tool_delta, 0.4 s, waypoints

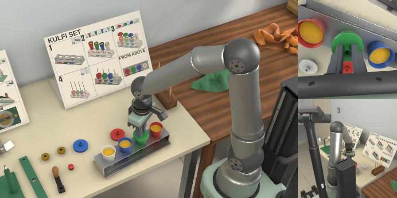R 14 1194 987, 0 100 0, -50 0 -86, 14. Base. Camera 1299, 3 72 69, 100 -4 0

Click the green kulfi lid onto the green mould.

R500500499500500500516 B500500500
